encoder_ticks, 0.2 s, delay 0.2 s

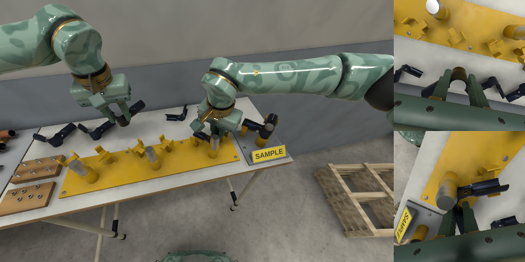R joints 105 22 -99 104 -127 102 -98, 477 -66 73, 11 -6 -99, 52 85 1, 14. L joints 112 50 -94 113 -121 110 -140, 478 221 149, 8 1 -100, -22 97 0, 32. Torso joints 272. Base. Head 0 50. Camera 171 0 452, 64 0 -77, 0 -100 0
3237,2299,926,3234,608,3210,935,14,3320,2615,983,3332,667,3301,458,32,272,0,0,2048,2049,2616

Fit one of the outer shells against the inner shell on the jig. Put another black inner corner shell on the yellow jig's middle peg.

3237,2299,925,3232,609,3210,933,25,3320,2615,983,3333,667,3301,458,24,272,0,0,2048,2049,2616
